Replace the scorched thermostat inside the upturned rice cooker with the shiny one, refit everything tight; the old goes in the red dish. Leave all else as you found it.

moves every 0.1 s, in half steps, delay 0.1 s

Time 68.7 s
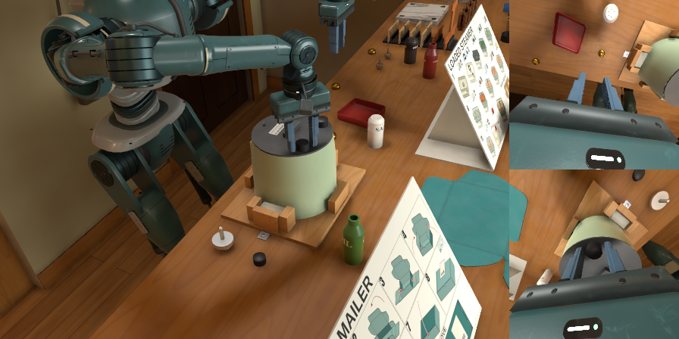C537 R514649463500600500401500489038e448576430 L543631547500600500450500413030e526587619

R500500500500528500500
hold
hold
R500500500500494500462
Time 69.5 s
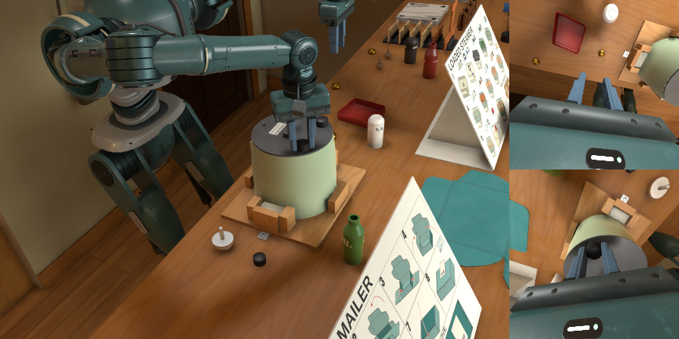C537 R514649463500600500407500464026e448578429 L543631547500600500450500413030e526587619

R500500500500378500500
R500500500500378500500e501508498
R500500500501378498500
R500500500501378498500
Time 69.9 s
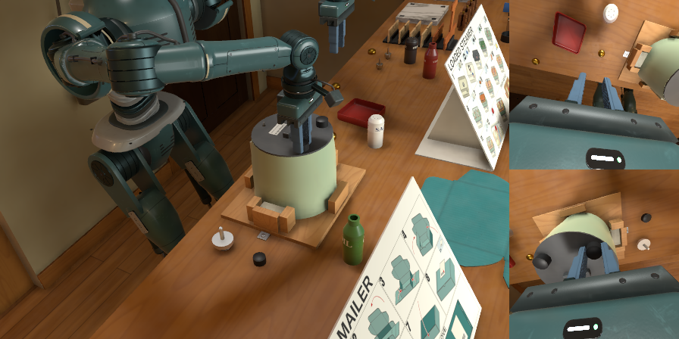C537 R514649463500600500469500405026e448581428 L543631547500600500450500413030e526587619

R500500500501376498500
R500500500501376498500
R500500500501376498500
R500500500501378498500e501508498
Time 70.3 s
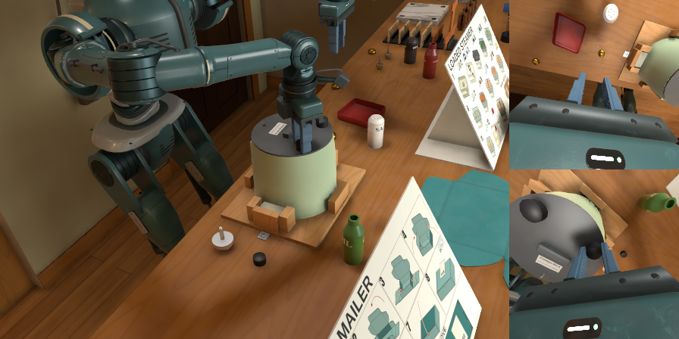C537 R514649463500600500555500416026e448584427 L543631547500600500450500413030e526587619

R500500500501378498500
R500500500501378498500
R500500500499378497500
R500500500499378497500
